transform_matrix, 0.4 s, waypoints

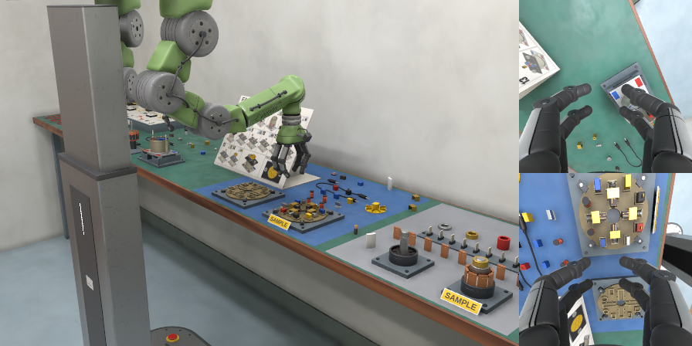R 428 -196 126, -1 0 -100, -100 6 1, 40, tips 19 -28 147, 18 28 147, -18 28 146, -18 -28 146. L 416 455 156, 0 1 -100, -83 56 1, 41, tips 19 30 146, 18 -28 146, -18 -28 146, -18 29 146. Base. Camera -671 -1410 641, 60 74 -30, 78 -63 -2
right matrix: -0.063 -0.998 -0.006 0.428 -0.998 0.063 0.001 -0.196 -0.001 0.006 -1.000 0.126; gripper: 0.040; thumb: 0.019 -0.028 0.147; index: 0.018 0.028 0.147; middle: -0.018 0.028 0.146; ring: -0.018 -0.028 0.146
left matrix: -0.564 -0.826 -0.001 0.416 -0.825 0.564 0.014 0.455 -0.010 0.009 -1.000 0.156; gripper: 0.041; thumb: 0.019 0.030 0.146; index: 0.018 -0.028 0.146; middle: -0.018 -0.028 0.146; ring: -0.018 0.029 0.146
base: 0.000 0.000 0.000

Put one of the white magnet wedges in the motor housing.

right matrix: -0.191 -0.982 -0.004 0.457 -0.982 0.191 -0.005 -0.307 0.005 0.003 -1.000 0.113; thumb: 0.019 -0.027 0.147; index: 0.018 0.027 0.147; middle: -0.018 0.027 0.146; ring: -0.018 -0.027 0.146
left matrix: -0.870 -0.494 0.001 0.449 -0.494 0.870 -0.001 0.342 -0.001 -0.001 -1.000 0.152; gripper: 0.040; thumb: 0.019 0.028 0.147; ring: -0.018 0.028 0.147
